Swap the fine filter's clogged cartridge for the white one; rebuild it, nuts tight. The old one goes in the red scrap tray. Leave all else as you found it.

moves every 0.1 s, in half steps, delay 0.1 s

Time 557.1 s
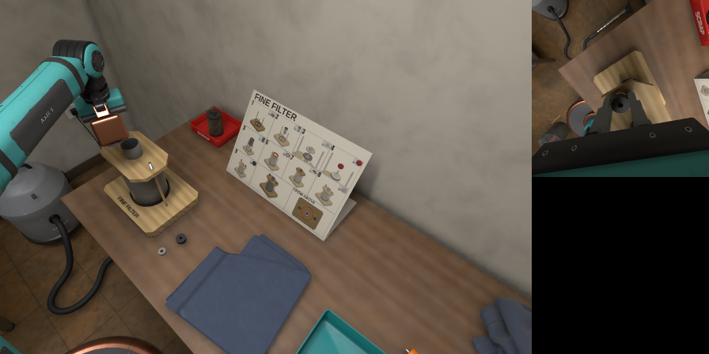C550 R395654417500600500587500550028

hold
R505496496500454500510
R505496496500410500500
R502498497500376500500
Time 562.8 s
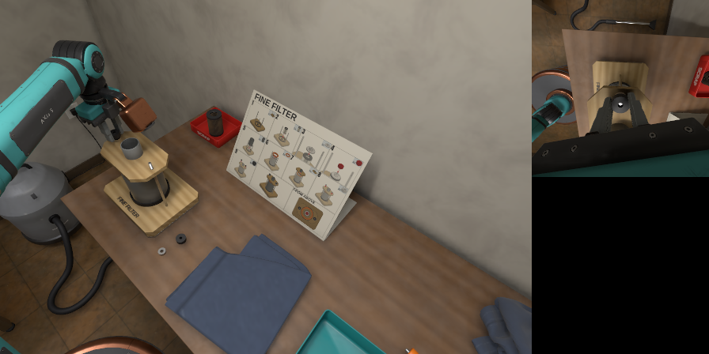C550 R395654417500600501552500586027

R505496496497590500500
R504496496497548500500
hold
R505496496
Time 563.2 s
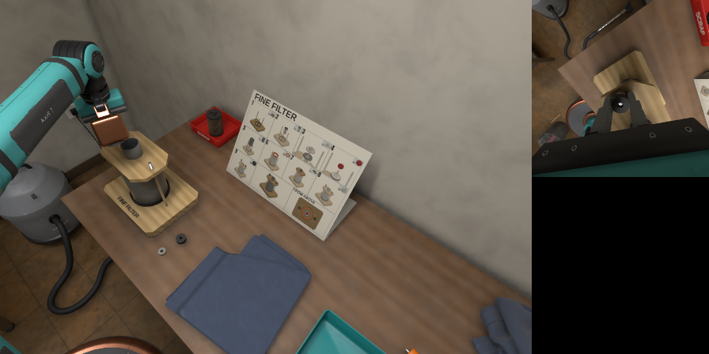C550 R395654417500600500587500550027

hold
R505496496500496500511
R505496496500464500500
R505496496500420500500
R501498498500386500500
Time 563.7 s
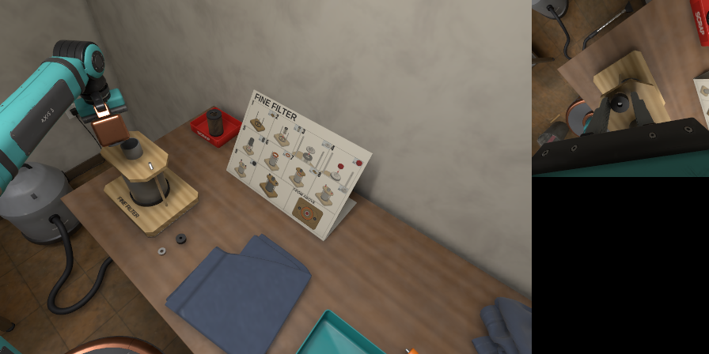C550 R395654417500600500584500554038

R498498499500374500500
R500498497500372500500
R500498496500372500500
R501498496500372500500
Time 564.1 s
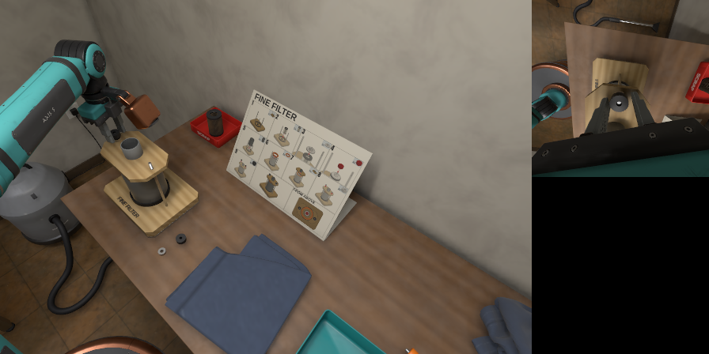C550 R395654417500600500525500597038

R500496496502374500500
R500496498502374500500
R501496498502374501500
R501498498502372501500
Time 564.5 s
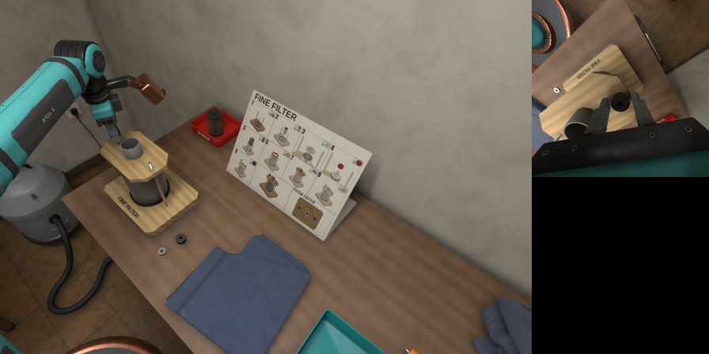C550 R395654417500600500448500585038

R501498496501372501500
R502496496501374502500
R500496496500374500500
R500498498500374500500
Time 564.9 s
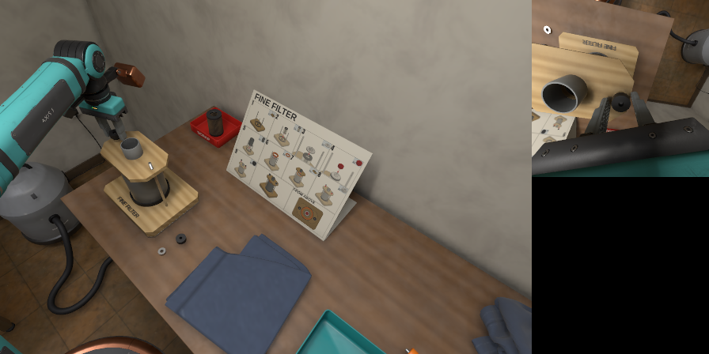C550 R395654417500600500402500522038

R500498498500374500500
R502498498500374502500
R501496496499374502500
R502498497501372503500
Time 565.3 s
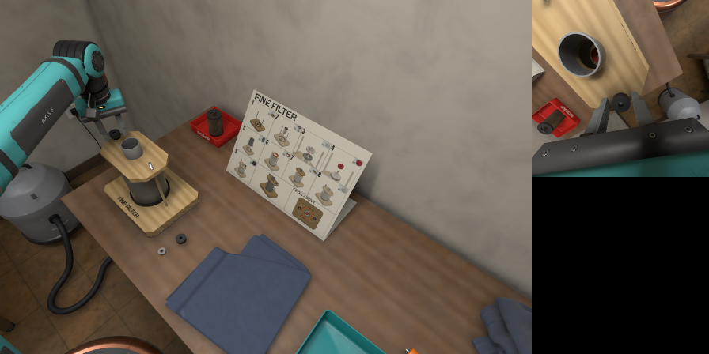C550 R395654417501600500416500445038

R500496497501372501500
R501498497500374500500
R501498497500374500500
R502498498498374500500
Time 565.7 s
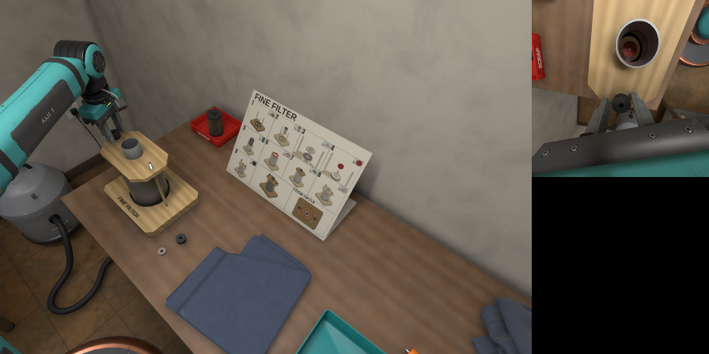C550 R395654417500600500481501402038

R502496498500374500500
R500496498500374500500
R500498496500400500500
R501498496498444499500
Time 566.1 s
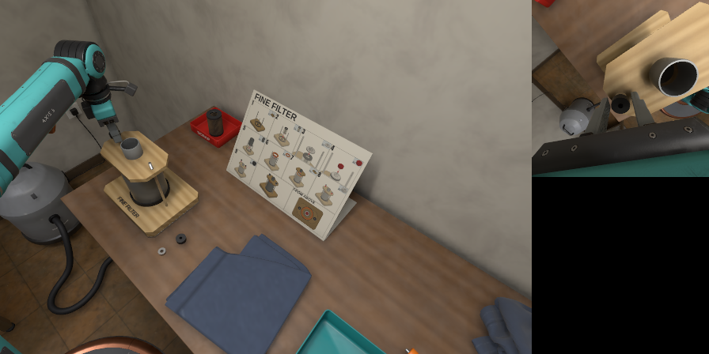C550 R395654417500600501557501418038

R500498497
R500496497500498500500
hold
hold
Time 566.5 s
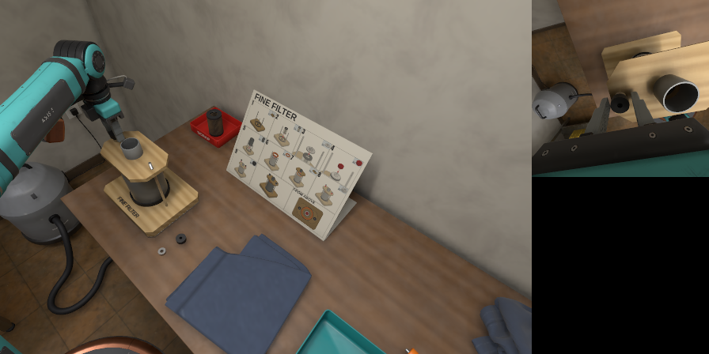C550 R395654417500600500576500435038

R500498497500508500462
R500498497500546500500
R500498497500588500500
R501498496500618500500
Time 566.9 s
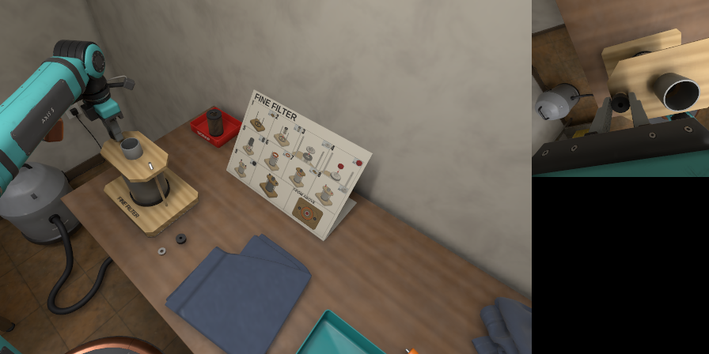C550 R395654417500600500571500429029

R502498497500626500500
R502498496500628500500
R502498499500628500500
R502498498500628500500
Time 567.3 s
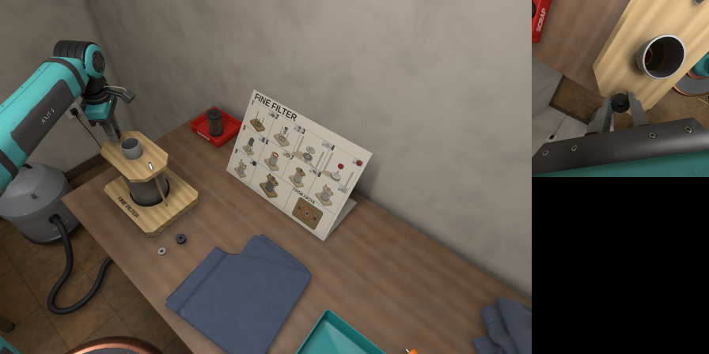C550 R395654417500600500502500400028

R502498498500626500500
R502498499500626500500
R502498499500626500500
R501498499500628500500
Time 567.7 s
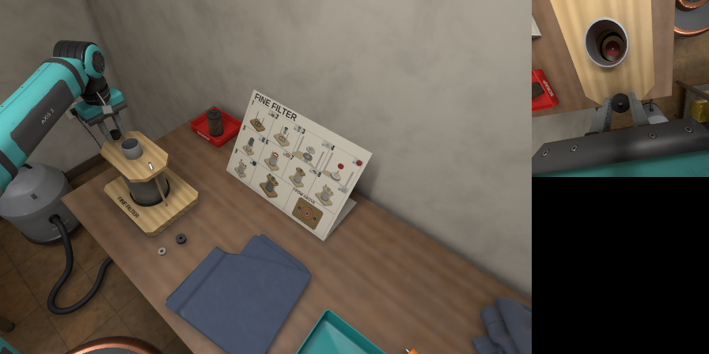C550 R395654417500600500430500429028

R503498499500628500500
R503498499500628500500
R502498498500626500500
R504498500500626500500
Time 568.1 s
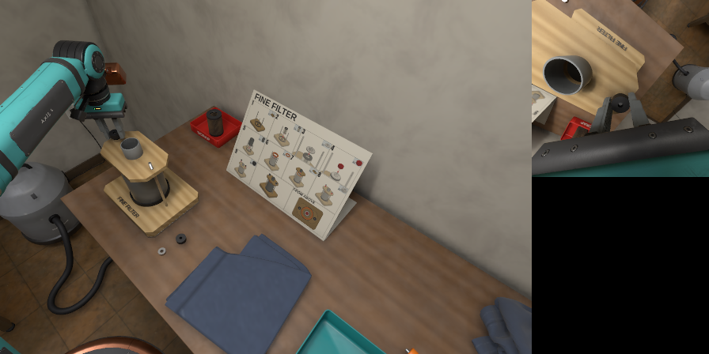C550 R395654417500600500400500501028

R504498499500626500500
R504498500500628500500
R504498499502628499500
R504498498500626497500
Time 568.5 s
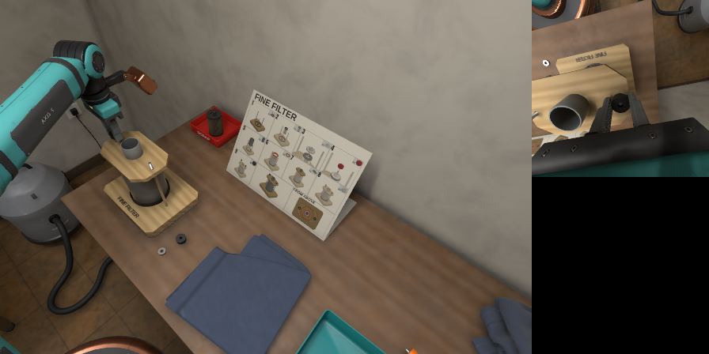C550 R395654417499600500431500572028

R506498499499626497500
R505498498501626498500
R504498499500628498500
R506498498498628498500
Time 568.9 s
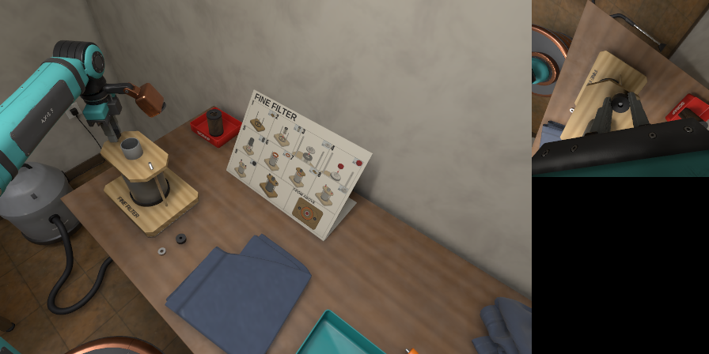C550 R395654417500600500504500600028

R505498497500628498500
R505498497499624498500
R505498496499590498500
R505498497499548499500
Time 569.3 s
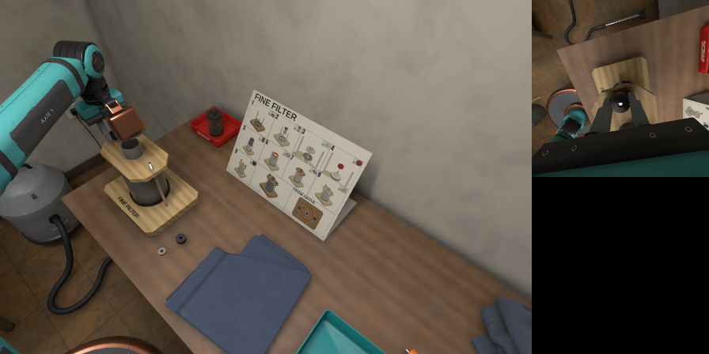C550 R395654417500600500575500567028

hold
hold
hold
R505498496500498500511
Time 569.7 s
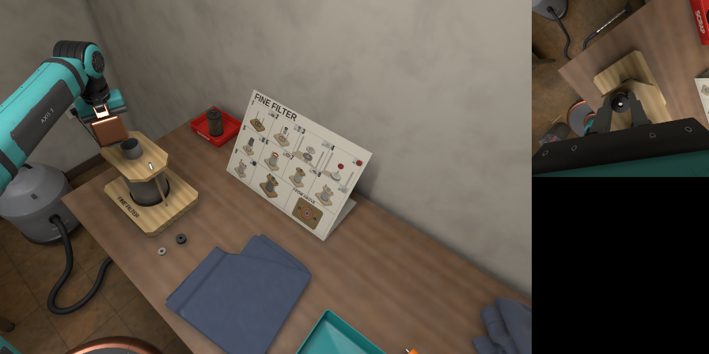C550 R395654417500600500587500549028

hold
hold
hold
hold
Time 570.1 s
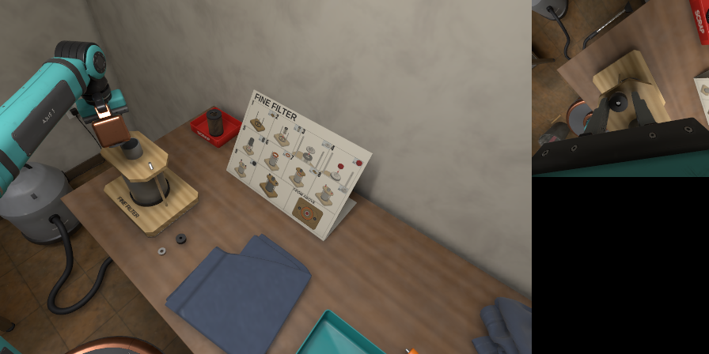C550 R396654417500600500587500550039

hold
hold
R500470496500498500496
R502446492500494500500
R514436471500486500500
